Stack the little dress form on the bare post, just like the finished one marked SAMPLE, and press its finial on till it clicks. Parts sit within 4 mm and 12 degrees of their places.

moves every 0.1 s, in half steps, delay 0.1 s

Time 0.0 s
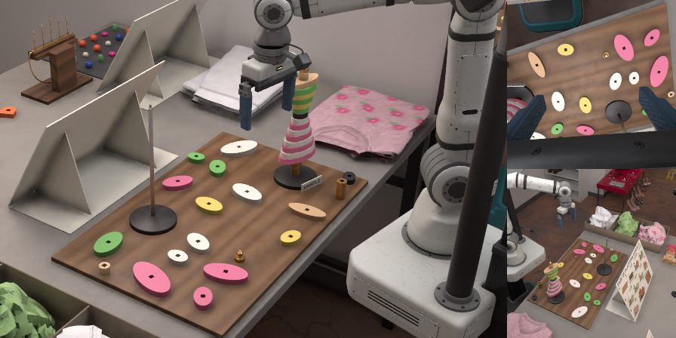C532 R515700618500600500432500427110e608629621

hold
R500496500
R500484500e500486500
R500470500e500468500
R500456500e500456500
R502446500e502454500
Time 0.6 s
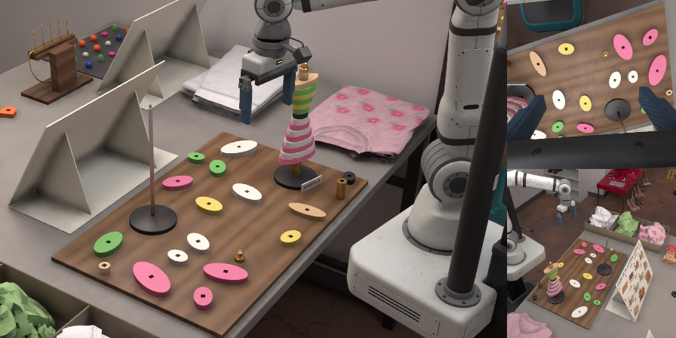C532 R515695618500600500432500427110e608626621

R500446500e502456500
R500452500e500456500
R500456500e500456500
R500456500e500456500
R500458500e500456500
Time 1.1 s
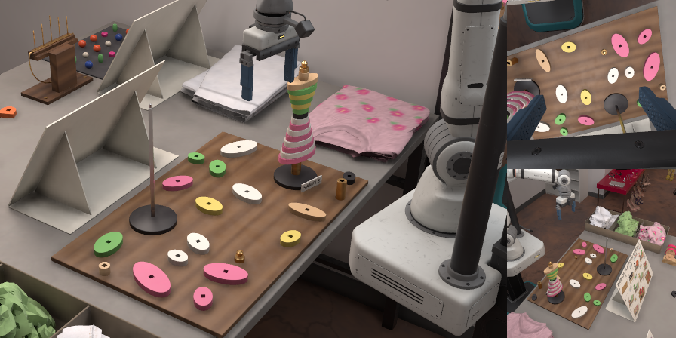C532 R515682618501600500432500427110e608614621

R500456500e500456500
R500458500e500456500
R500456500e500456500
R500462500e498456500
R500474500e498460500
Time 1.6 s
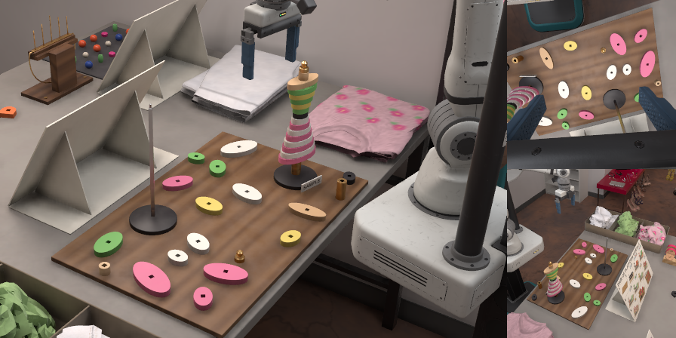C532 R515671618500600500432500427110e608603621

R500490500
hold
hold
hold
hold
R507510507498494498460
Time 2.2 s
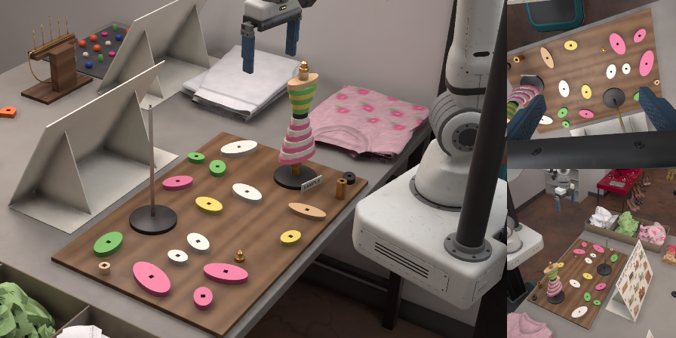C532 R515669618500600500432500427110e608598621

R516528518495488494460
R530554535491476489460
R541576548488466485460
R548590557488460481460
R553594561490458479460
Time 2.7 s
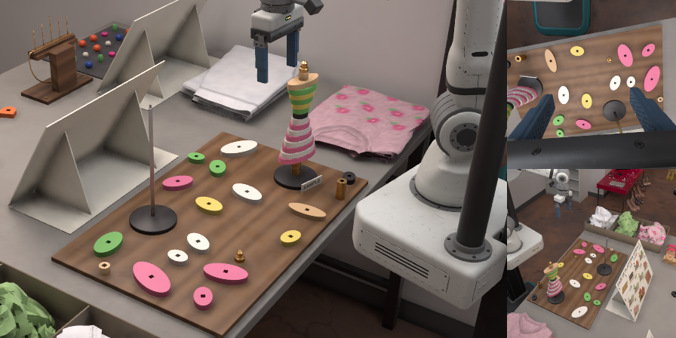C532 R520679624507600495444500417084e607598621

R553596561491456477500
R555596560493456477500
R555598562495456476500
R555596562497456476500
R553596563497456476500
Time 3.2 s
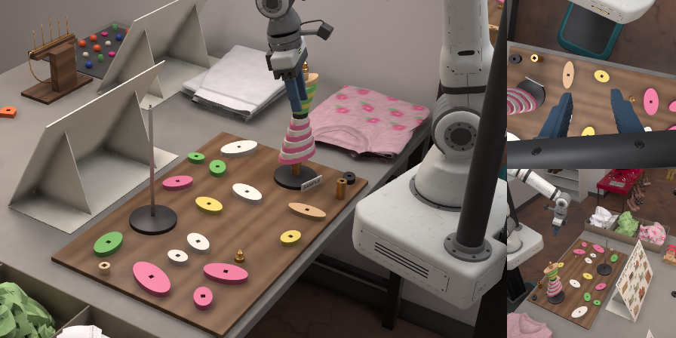C532 R534704640529595493479500402044e595600625

R553596565499458476500
R553596565503458475500
R551596565505456475500
R551596565508456477500
R551596565508456477500
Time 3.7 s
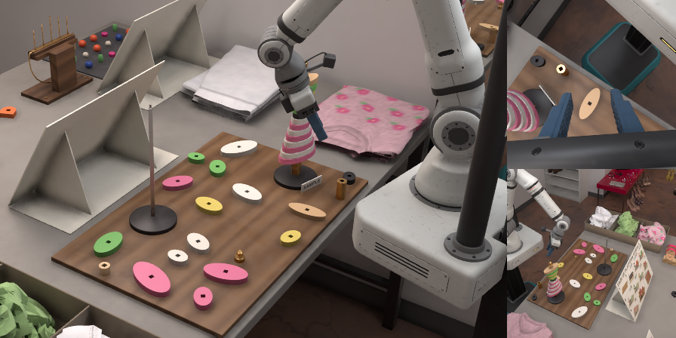C532 R548729656549587508517499401044e576606633

R551596565510456477500
R549594563512456479500
R542588556512460483500
R533578547511468487500
R519558530509480493500
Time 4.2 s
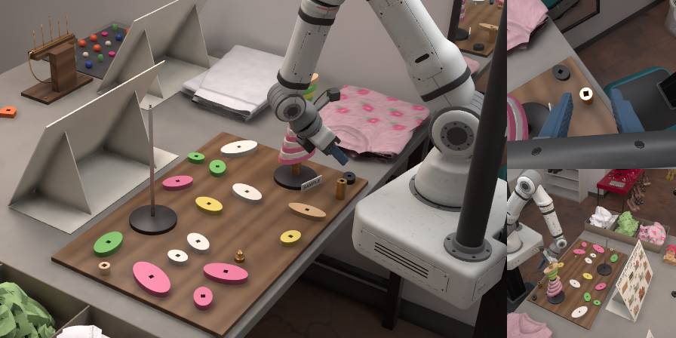C532 R562753672558574534552499414044e554620643

R510538515506488497500
R503518506
hold
hold
hold
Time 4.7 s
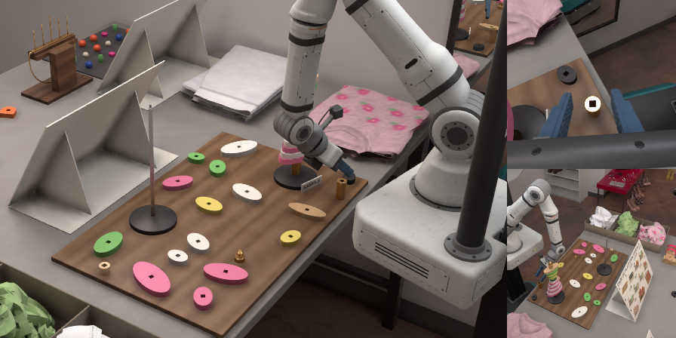C532 R565762676557571542560500420044e546628646

R504512504
R509528509
R509544509
R507550505
R504540502
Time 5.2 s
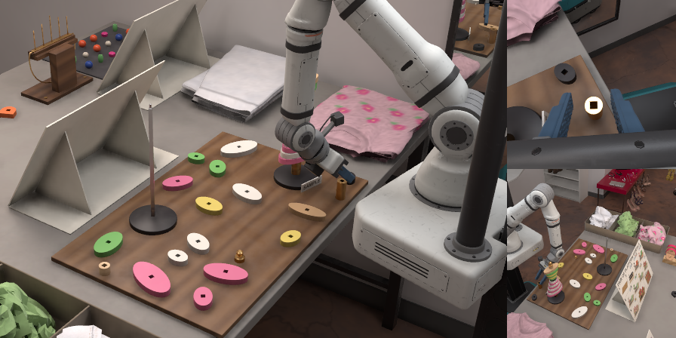C532 R566769678557571542560500420044e543633649

R502522500500500500460
R498510500500500500460
R498506500500500502460
R500504500500500502463
R502502500500500500500
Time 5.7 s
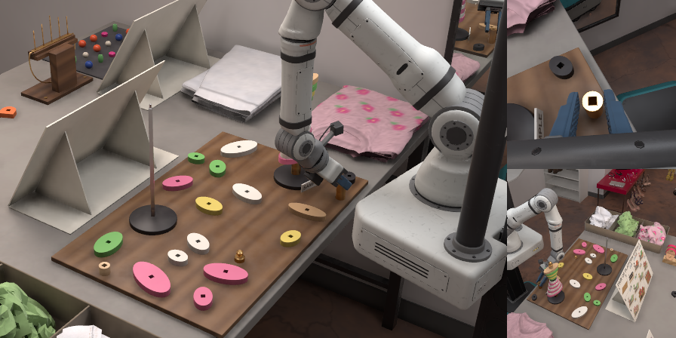C532 R566774678556571542560500420024e538638651

hold
hold
R500500500
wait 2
R500484498
R496466498500496500500
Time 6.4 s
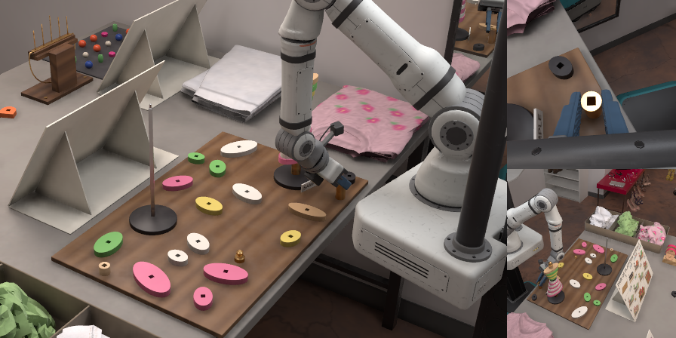C532 R566773678557571542560500420023e538638651

R477440492500486500500
R454424487500472500500
R432418481500458500500
R419424479502450500500
R413430477502448500500
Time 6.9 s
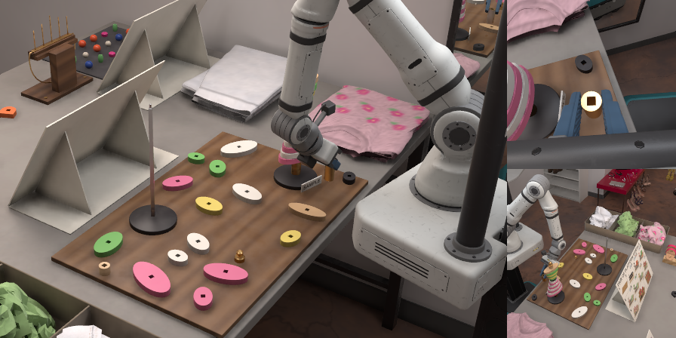C532 R556757675545571554577500436023e547625640

R411432477502446500500
R411432477500446500500
R413432477500446500500
R411432477500446500500
R411432475500446500500
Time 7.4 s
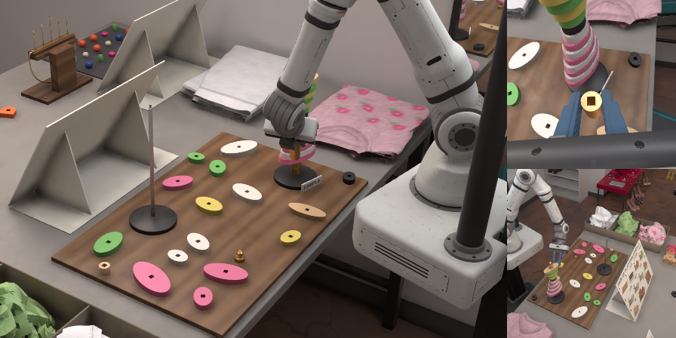C532 R533740669516571569598500478022e560613626

R411430475502446500500
R411428475502446500500
R411428475500446500500
R411430475500446500500
R413432475500446502500
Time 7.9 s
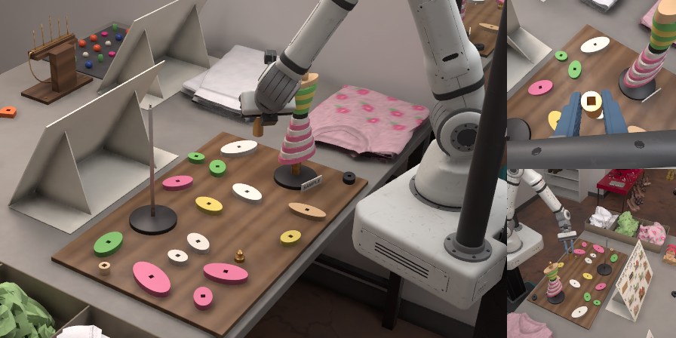C532 R510722662482571568597499526022e575606622

R411430474500446502500
R413430473500446500500
R413430473500446500500
R413432473500446500500
R415432475500446502500
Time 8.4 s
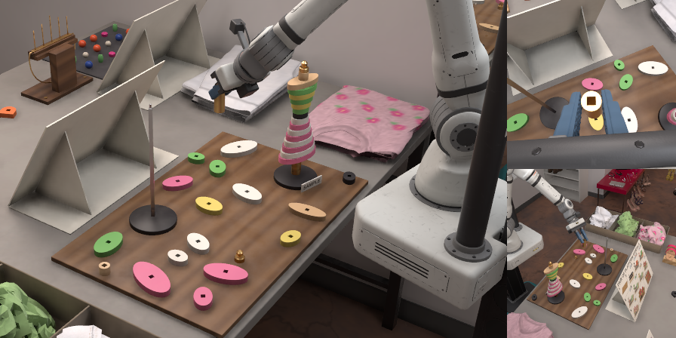C532 R487704655453571552574500567022e585602622

R427442478500454502500
R444454484500464500500
R462470488500478500500
R479482494500488500500
R492494497500494500500
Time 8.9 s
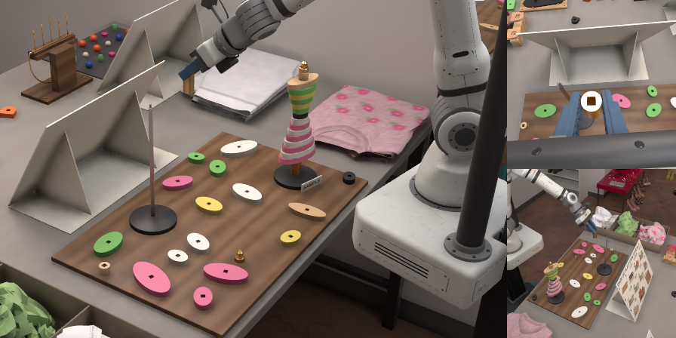C532 R472693651438571535549500587023e588601623

hold
hold
hold
hold
R496500498500510500500
R490500497500520500500
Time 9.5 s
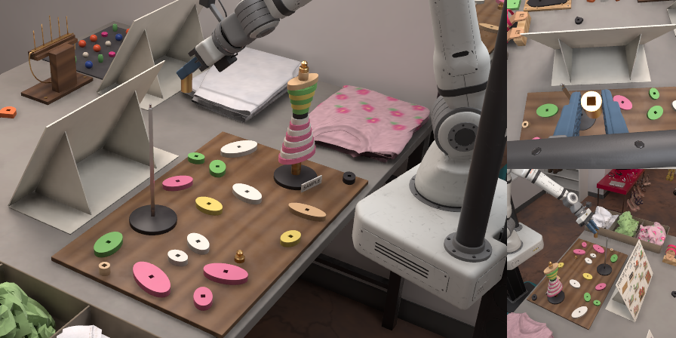C532 R471692651439571535549500587023e587601623

R483502496500528500500
R483500496500528502500
R483500496500530502500
R483500496500530500500
R483502496500530500500
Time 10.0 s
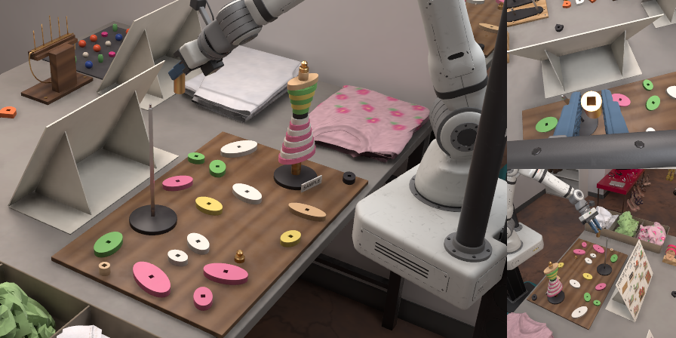C532 R468692650448570548568500574023e580603621

R483502496500530500500
R483500496500530500500
R483502494500530500500
R481502496500530500500
R483502496500528500500
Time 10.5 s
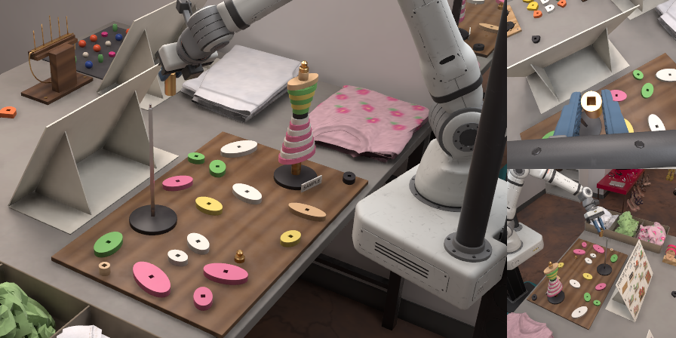C532 R463693648463571560585500553023e570608619

R483502496500528500500
R485502496500528500500
R485502496500526500500
R486502498500526502500
R487502495500524502500
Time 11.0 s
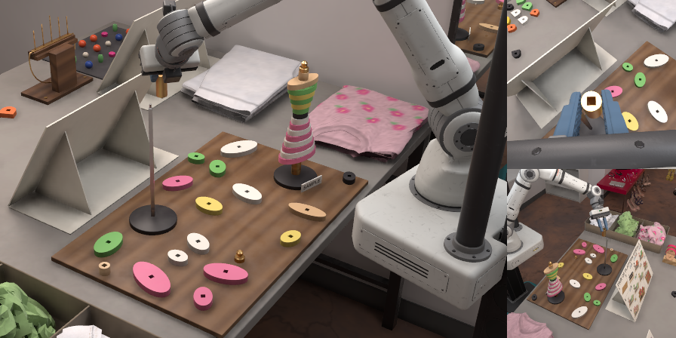C532 R459694647480571568596500528023e557616616

R487502495500522500500
R488502497500520500500
R490504497500520500500
R492504497500518500500
R494504497500516500500
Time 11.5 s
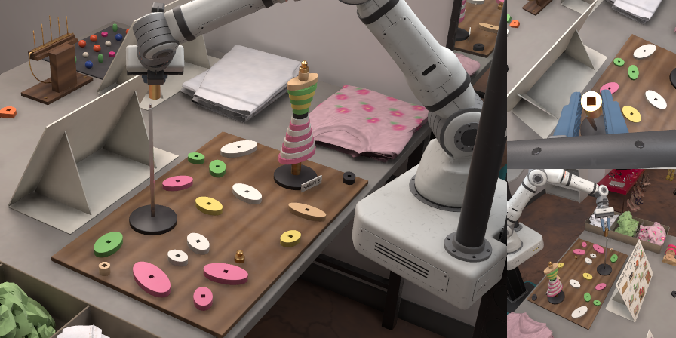C532 R456695647491571570599500512023e550621615

R494502499500512500500
R494502501500510500500
R496502500500506500500
R498504498500504500500
R500508498
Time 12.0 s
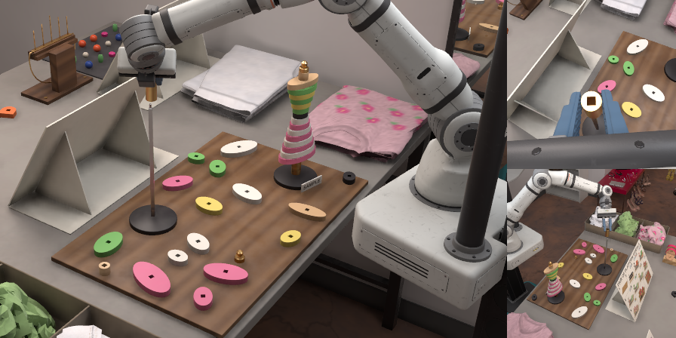C532 R455696646498571571600500503023e545625614

R500514500
R500520500
R500522500
R500526500
R500532500
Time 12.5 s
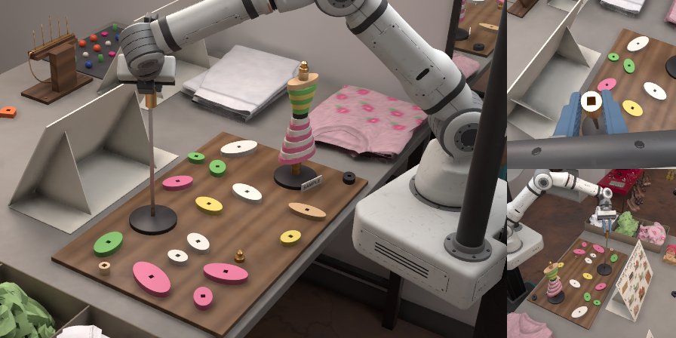C532 R455700646498571571600500502023e543626614

R500546500
R502564500
R502584500
R500602500
R500612500
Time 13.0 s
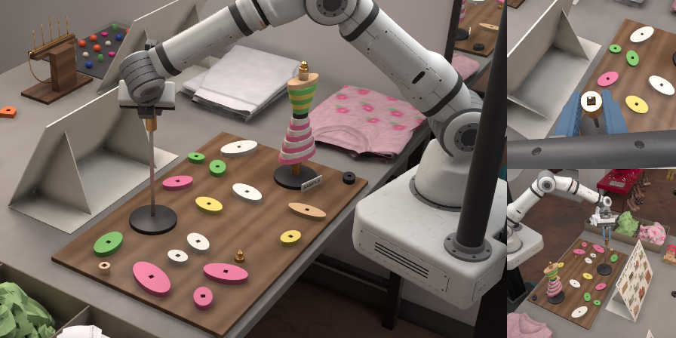C532 R455716646498571571600500502023e539631613

R500614500
R500612500
R500610500
R500612500
R500610498
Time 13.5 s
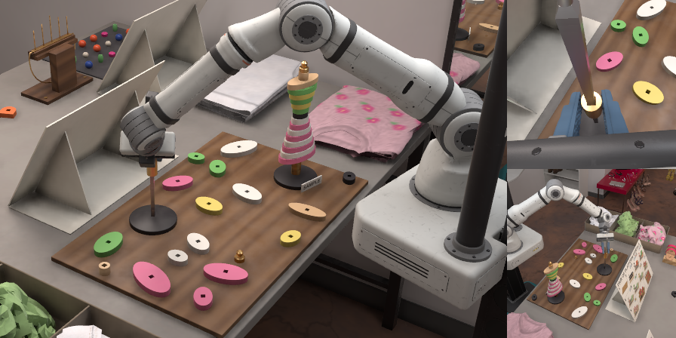C532 R455745646499571571600500502023e530644612

R498600498
R498584498
R500560500
R500540500
R500520500
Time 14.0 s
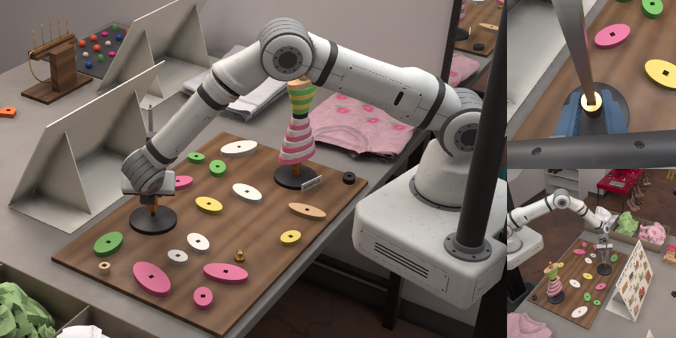C532 R455767646499571571600500502023e522658612

R500510500
R500506500
R500504500500500500521
hold
hold
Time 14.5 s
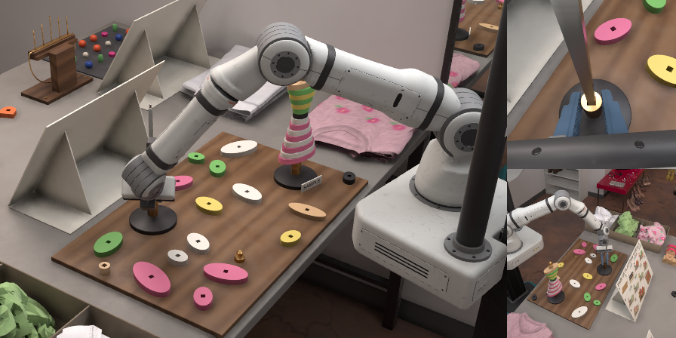C532 R455769646498571571600500502024e521661612

hold
hold
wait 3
R500492486
R501486468
R503476435500494500500
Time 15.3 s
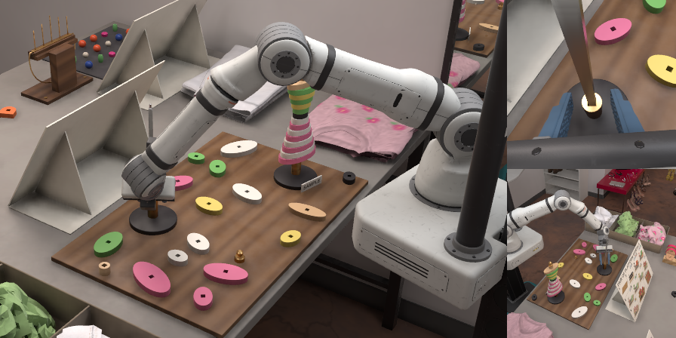C532 R455769645499571571600500502044e521660611

R504474411500486500500
R509482396500474500500
R511496396500466500500
R511502396500460500500
R510502392500460500534
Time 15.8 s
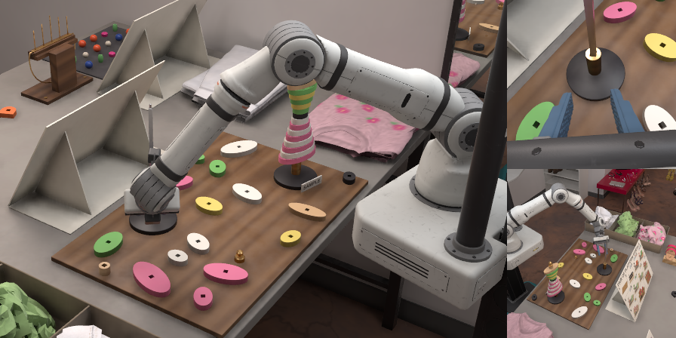C532 R456765621484571569598500522044e527653596

R510504392500460500500
R511506394500460500500
R510510404500462500500
R509512419500468500500
R506518447498480500500
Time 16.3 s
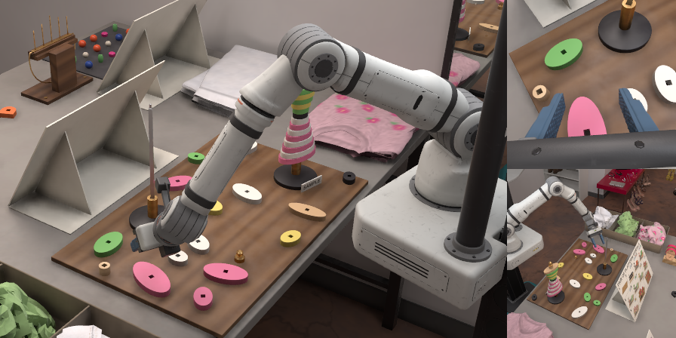C532 R459766597464570561586500551068e533650585

R503522475498490500500
R499516494
hold
hold
hold
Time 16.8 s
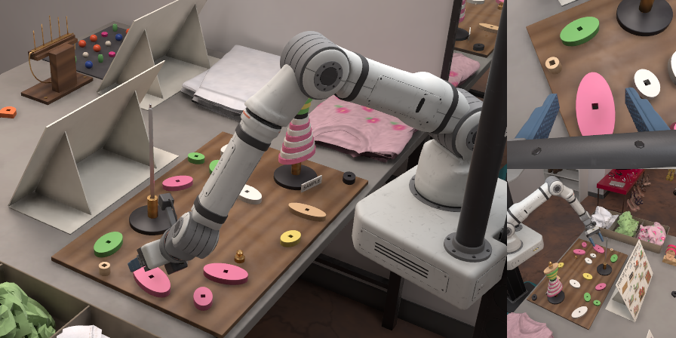C532 R460770590458571557580501559078e534652581

R499516506
R497532510500498500500
R497548510
R497552506
R498540504
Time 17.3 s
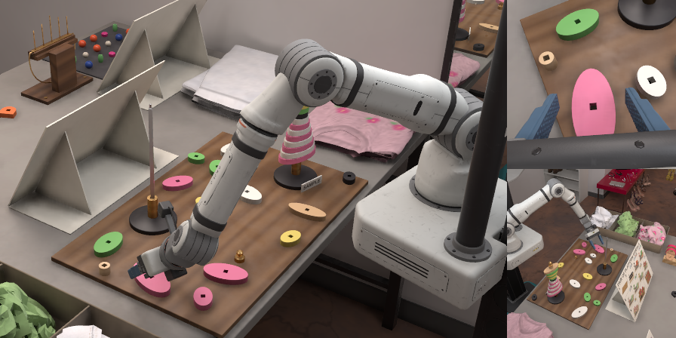C532 R459777592457571556580500560078e531656581

R500524500500500500460
R500510500500500500460
R500506500500498500460
R500502500500500500460
R500500500500500500460
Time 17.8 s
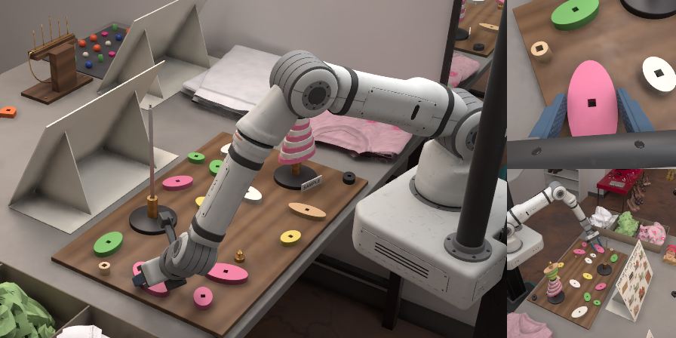C532 R459781592457571556580500560058e529661581

R500500500500500500490
R500500500500500500490
R500500500500500500490
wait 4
R500486500
R500468502
R503440510500504500500
R504418522500510500500
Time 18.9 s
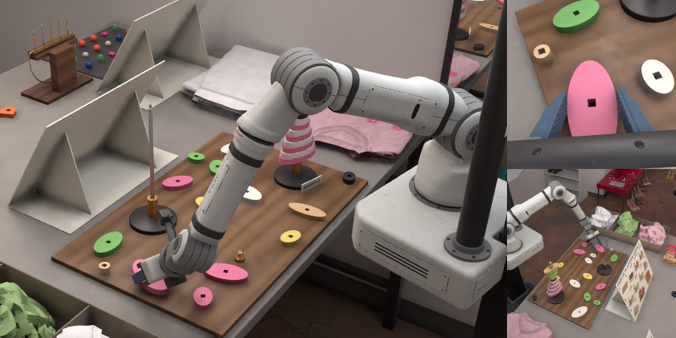C532 R459779592457571556580500560057e530658581

R506406534500518500500
R509404543500522500500
R509404549502526498500
R508404551502526498500
R507406549500526500500
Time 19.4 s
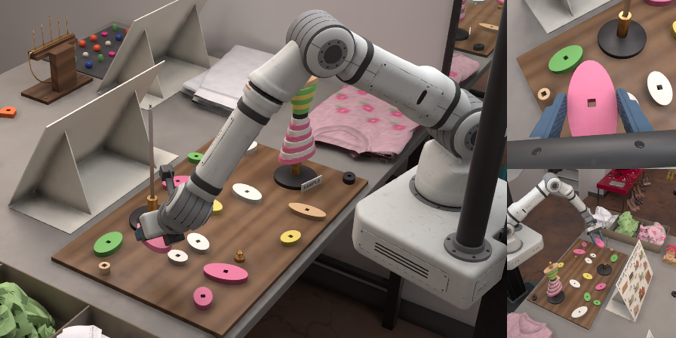C532 R460756601466571562588500548057e536643588

R507404549500524500500
R509404547500524500500
R509404547500524500500
R507404548502526500500
R507404549502526500500
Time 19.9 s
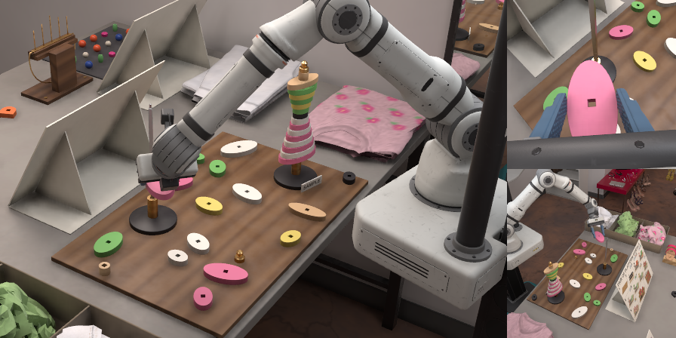C532 R462732613480571567596500528057e543631597

R507406548500524500500
R509406547500524500500
R509414543500522500500
R506426538502520500500
R505448526502514500500
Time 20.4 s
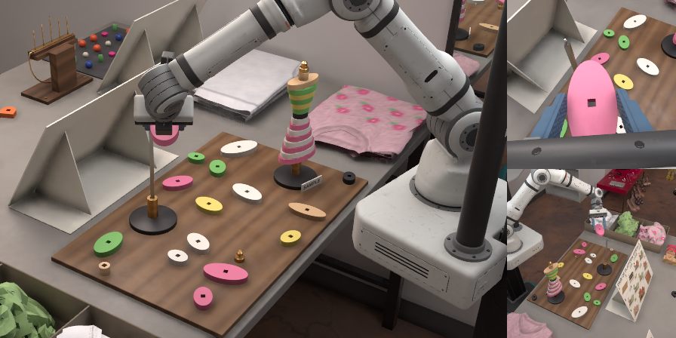C532 R464708625495571570600500507057e548624605

R504466516500508500500
R503484508500504500500
hold
hold
hold
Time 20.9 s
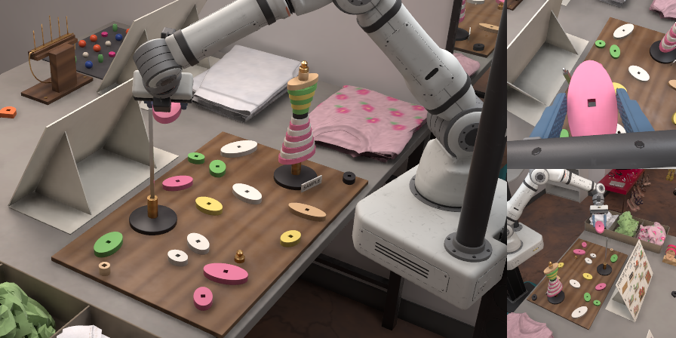C532 R465700629500571571600500500057e549622607

R488500519
R474502541500498500500
R468506554
R468508554500498500500
R471508549
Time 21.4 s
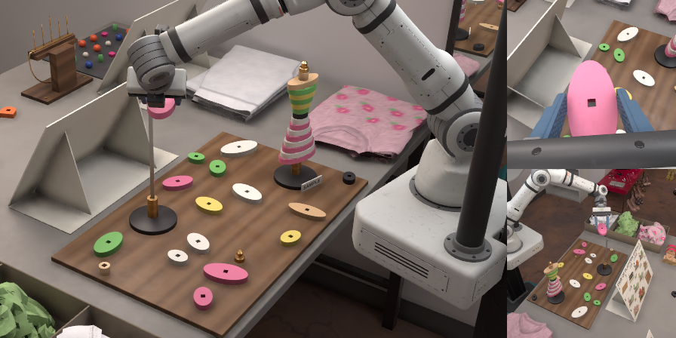C532 R461701636500571571600500500057e546624609

R475508543502498500500
R480510534
R486510522500498502500
R493512511
R500516504
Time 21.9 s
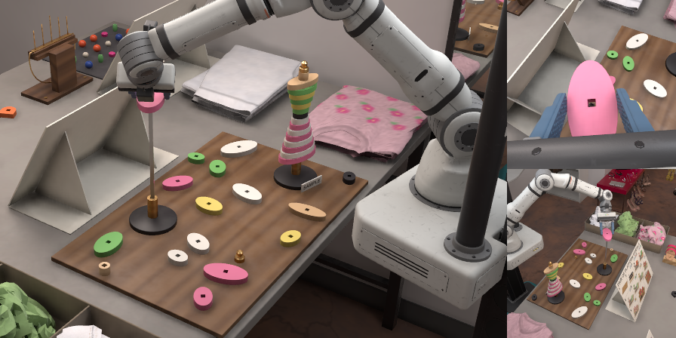C532 R454703645499571571600500501057e542628613

R500520500
R500522498
R500526498
R500532500
R500548500
